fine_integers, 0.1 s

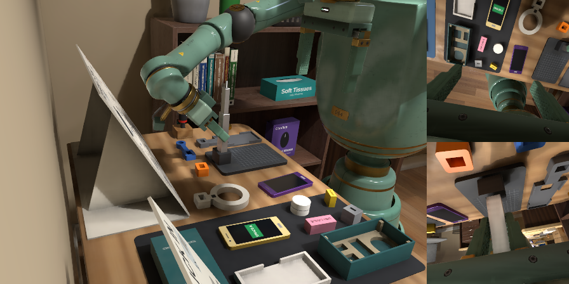R 465 -64 85, -70 1 -71, -1 -100 -1, 25. L 401 182 288, 1 0 -100, 0 -100 0, 108. Base. Camera 837 647 432, -40 -81 -42, -90 42 5
46504,-6433,8526,-28964,131,11904,2473,40115,18242,28839,31407,17,222,10781,0,0,0

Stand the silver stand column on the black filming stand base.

46962,-6447,8990,-29131,174,11676,3644,42006,17131,26384,31396,-120,1283,10000,3,23,0
